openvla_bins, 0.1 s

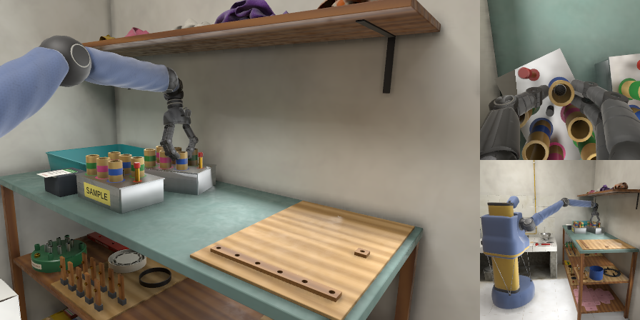R -221 -23 1301, 14 99 -5, -75 8 -65, 36, tips 0 -30 176, 15 29 178, -15 29 178. Base. Camera 372, 2 -98 -19

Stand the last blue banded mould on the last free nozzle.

128 126 128 128 128 128 70 128 127 128 128 129 128 128 129 128 128 128 128
